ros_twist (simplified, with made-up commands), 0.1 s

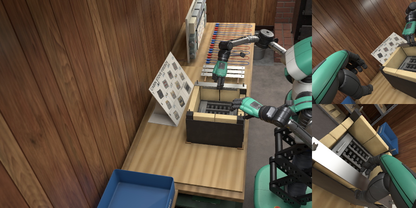R 492 -64 232, 15 0 -99, 1 100 0, 46, tips 15 16 125, 24 76 125, 6 77 125, -10 40 61, -21 40 55. L 360 361 407, 47 -33 -82, -68 46 -57, 42, tips 15 -18 125, 22 -75 126, 4 -75 125, -13 -76 122, -28 -77 109. Base. Camera 347 1456 1360, 27 -73 -63, -96 -26 -11

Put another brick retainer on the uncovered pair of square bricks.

right_twist: {linear: {x: 0.001, y: -0.006, z: 0.093}, angular: {x: 0.00, y: 0.00, z: -0.04}}
right_gripper: {position: 0.046}
right_thumb: {thumb_x: 0.000, thumb_y: 0.000, thumb_z: 0.000}
right_index: {index_x: 0.000, index_y: 0.000, index_z: 0.000}
right_middle: {middle_x: 0.000, middle_y: 0.000, middle_z: 0.000}
right_ring: {ring_x: 0.000, ring_y: -0.001, ring_z: 0.016}
right_little: {little_x: 0.000, little_y: 0.000, little_z: 0.000}
left_twist: {linear: {x: 0.000, y: 0.000, z: 0.000}, angular: {x: 0.00, y: 0.00, z: 0.00}}
left_gripper: {position: 0.042}
left_thumb: {thumb_x: 0.000, thumb_y: 0.000, thumb_z: 0.000}
left_index: {index_x: 0.000, index_y: 0.000, index_z: 0.000}
left_middle: {middle_x: 0.000, middle_y: 0.000, middle_z: 0.000}
left_ring: {ring_x: 0.000, ring_y: 0.000, ring_z: 0.000}
left_little: {little_x: 0.000, little_y: 0.000, little_z: 0.000}
cmd_vel: {linear: {x: 0.000, y: 0.000}, angular: {z: 0.00}}
